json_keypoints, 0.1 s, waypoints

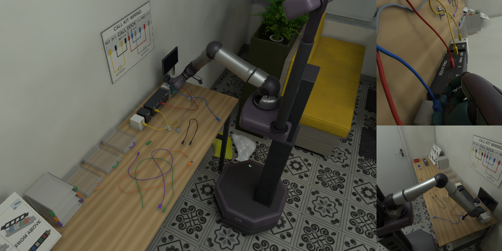R 695 -61 861, 62 8 -78, -7 100 5, 5, tips 20 33 106, 19 59 108, 6 45 62, -10 43 56, -22 42 51. Base. Camera -123 1251 2112, 32 -62 -72, -88 -47 0
{"arm": {"points": [620.1, -70.5, 954.7, 695.5, -73.3, 860.6, 693.8, -48.8, 861.7], "thumb": [19.8, 32.7, 106.4], "index": [18.8, 59.1, 107.7], "middle": [6.2, 45.4, 62.5], "ring": [-9.8, 42.7, 55.7], "little": [-21.8, 41.9, 50.9]}, "base": [0.0, 0.0, 0.000]}

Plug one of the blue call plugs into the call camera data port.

{"arm": {"points": [620.4, -70.7, 953.7, 695.9, -71.5, 859.9, 694.4, -51.6, 860.6], "thumb": [20.3, 38.2, 103.9], "index": [19.8, 53.6, 105.2], "middle": [6.2, 44.6, 63.0], "ring": [-9.9, 42.9, 55.3], "little": [-20.8, 40.3, 52.6]}, "base": [-0.3, 0.2, 0.000]}
